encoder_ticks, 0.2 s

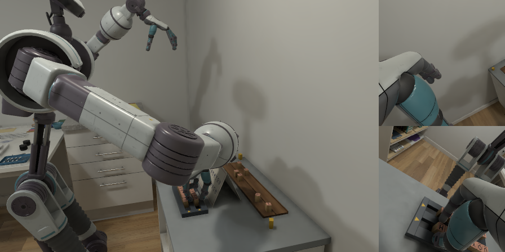R joints 78 44 -88 100 100 -96 -120, 494 -179 44, -1 1 -100, -100 5 1, 12, tips 21 34 153, 23 80 155, 9 54 84. L joints 18 89 37 123 90 -92 32, 480 462 584, 0 0 -100, -100 0 0, 119, tips 21 14 152, 30 -130 154, 6 -130 154. Torso joints 531. Base. Camera 278 -1092 619, 20 93 -30, 97 -22 -3
2935,2544,1045,3190,3191,960,679,12,21,34,153,23,80,155,9,54,84,2248,3057,2464,3449,3077,999,2417,119,21,14,152,30,-130,154,6,-130,154,531,0,0,2048

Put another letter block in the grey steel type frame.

2940,2547,1049,3198,3197,954,685,11,21,36,154,23,80,155,9,54,89,2248,3057,2464,3449,3077,999,2417,119,21,14,152,30,-130,154,6,-130,154,531,0,0,2048
